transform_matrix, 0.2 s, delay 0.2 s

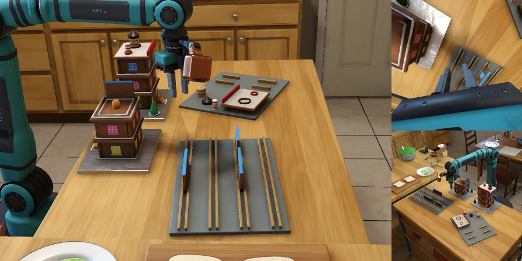R 628 31 1040, 0 0 -100, 58 82 0, 29. Base. Camera 1120 -1228 1597, -30 84 -45, 95 31 -5
matrix: -0.817 0.576 -0.004 0.628 0.576 0.817 0.002 0.031 0.005 0.000 -1.000 1.040; gripper: 0.029
base: 0.000 0.000 0.000

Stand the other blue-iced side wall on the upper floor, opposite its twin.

matrix: -0.355 0.935 -0.004 0.752 0.935 0.355 -0.002 0.034 0.000 -0.004 -1.000 0.978
